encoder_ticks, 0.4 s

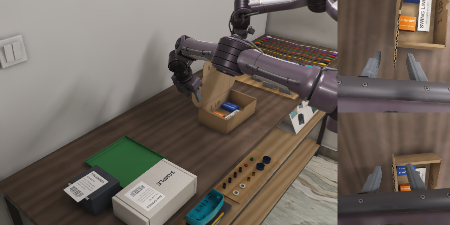R joints 111 25 -130 59 -73 31 -143, 624 -279 177, 0 0 -100, -100 8 0, 46. L joints 100 10 -123 51 -46 47 -126, 648 24 146, -4 -46 -89, -100 8 0, 48. Torso joints 746. Base. Camera -23 1028 823, 53 -66 -53, -79 -62 -1
3310,2336,573,2723,1218,2405,421,46,3187,2160,646,2628,1529,2579,613,48,746,0,0,2048

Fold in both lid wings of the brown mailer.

3309,2334,572,2722,1220,2407,416,6,3188,2160,646,2629,1528,2579,614,8,747,0,0,2048
